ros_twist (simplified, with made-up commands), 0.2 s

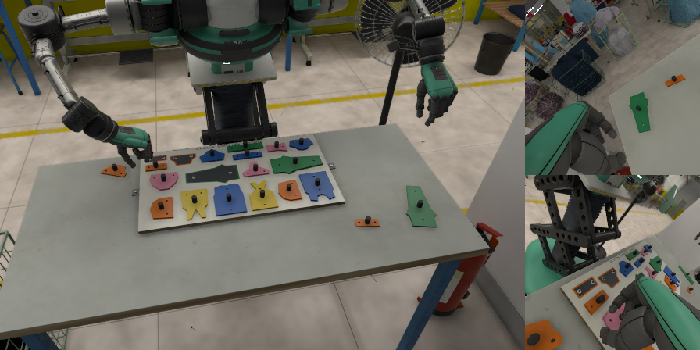R 365 -308 57, 0 0 -100, -35 94 0, 12, tips 15 28 124, 15 66 125, 6 43 72, -10 41 66, -21 40 59. L 468 447 174, 0 0 -100, -100 -8 0, 12, tips 15 -27 125, 15 -66 126, 7 -43 74, -10 -40 66, -21 -39 59. Base. Camera 1261 -135 783, -72 14 -68, 19 98 0

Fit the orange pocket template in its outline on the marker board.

right_twist: {linear: {x: -0.041, y: -0.068, z: 0.002}, angular: {x: -0.01, y: 0.01, z: -1.26}}
right_gripper: {position: 0.012}
right_thumb: {thumb_x: 0.000, thumb_y: 0.000, thumb_z: 0.000}
right_index: {index_x: 0.000, index_y: 0.000, index_z: 0.000}
right_middle: {middle_x: 0.000, middle_y: -0.001, middle_z: 0.008}
right_ring: {ring_x: 0.000, ring_y: 0.000, ring_z: 0.000}
right_little: {little_x: -0.002, little_y: -0.005, little_z: 0.003}
left_twist: {linear: {x: 0.000, y: 0.000, z: 0.000}, angular: {x: 0.00, y: 0.00, z: 0.00}}
left_gripper: {position: 0.013}
left_thumb: {thumb_x: 0.000, thumb_y: 0.000, thumb_z: 0.000}
left_index: {index_x: 0.000, index_y: 0.000, index_z: 0.000}
left_middle: {middle_x: 0.000, middle_y: 0.000, middle_z: 0.000}
left_ring: {ring_x: 0.000, ring_y: 0.000, ring_z: 0.000}
left_little: {little_x: 0.000, little_y: 0.000, little_z: 0.000}
cmd_vel: {linear: {x: 0.000, y: 0.000}, angular: {z: 0.00}}
